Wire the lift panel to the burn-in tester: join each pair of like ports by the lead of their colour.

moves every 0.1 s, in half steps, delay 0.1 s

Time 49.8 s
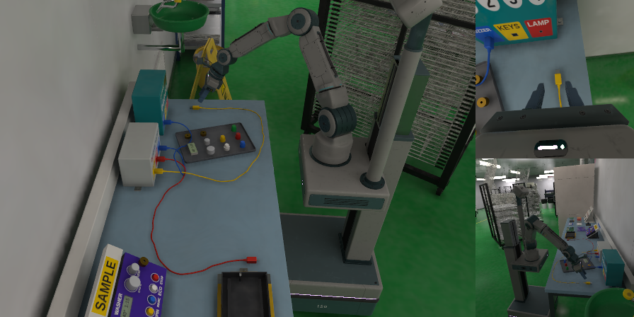C539 R461752659450587498497500600042e560653638

R504508508
hold
R500500500
hold
hold
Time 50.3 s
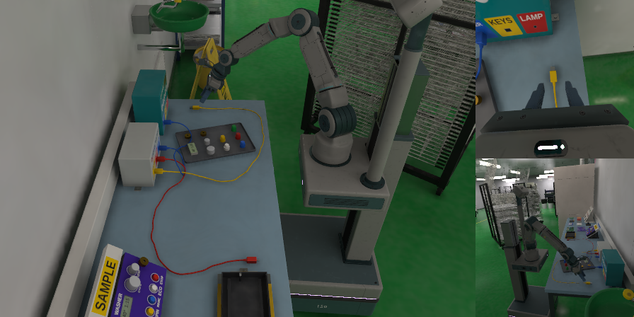C539 R461753660450587498497500600042e560653639

R494510498500500500497
R485524497500500500491
R476538496
R472544495500498500500
R477536494
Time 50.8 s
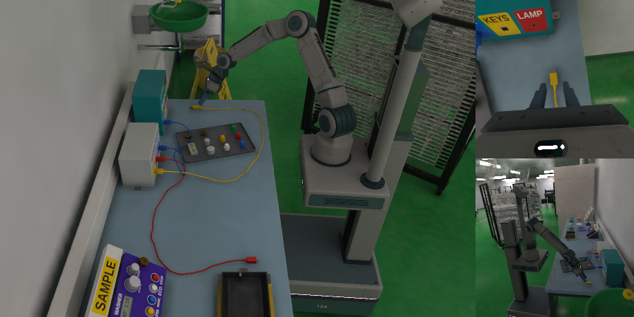C539 R458758659450587498497500600033e554658640

R487526498
R494510498
R498504499502498501497
R500500500500498500497
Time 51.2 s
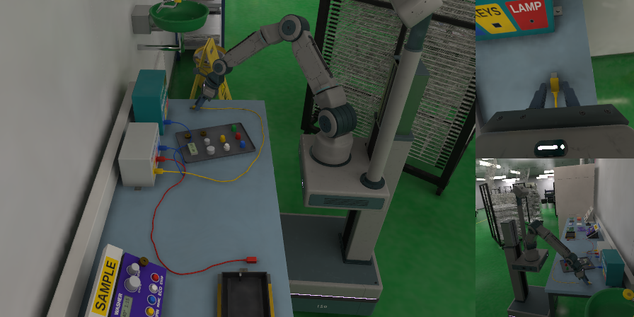C539 R455763659450587498496500600032e552660641

R500500500500500500500
hold
R500498500500500500470
hold
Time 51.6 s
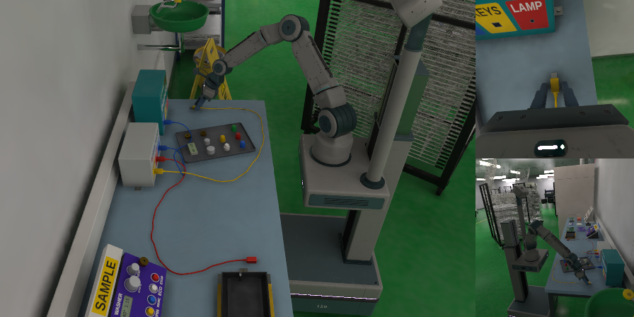C539 R455763659450587498496500600030e552660641

R500500500
hold
hold
hold
R500488500
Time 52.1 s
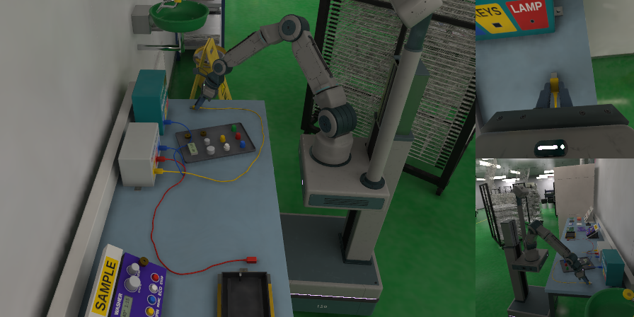C539 R455763659450587498496500600016e552660641

R500472497
R494446491
R488430479
R474434453
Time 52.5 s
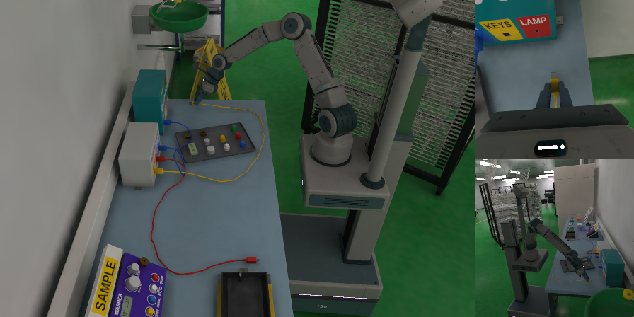C539 R454755658450586498496500600016e554657639

R461454426
R450484411
R445508411
R450530431
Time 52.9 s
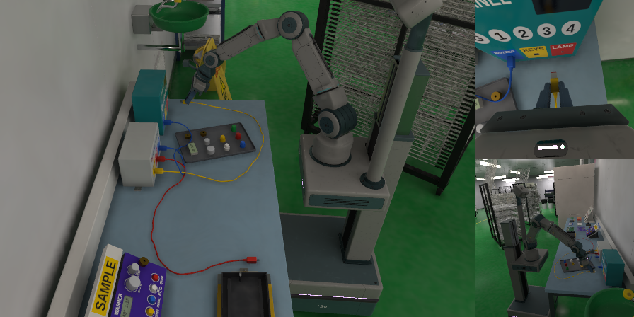C539 R445748642450587498496500600016e549652629

R460542455
R474538477
R485524490
R494510498
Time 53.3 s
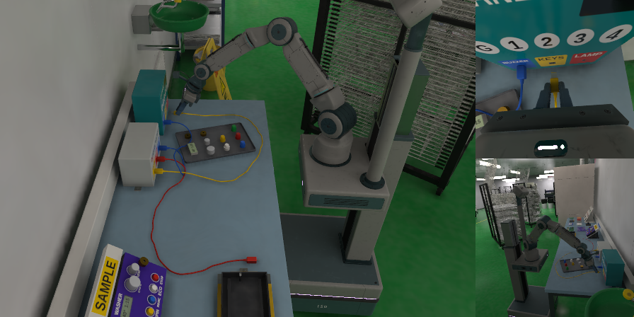C539 R437756633450587497496500600016e539656624

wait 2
R501500498
hold
R500500500
hold
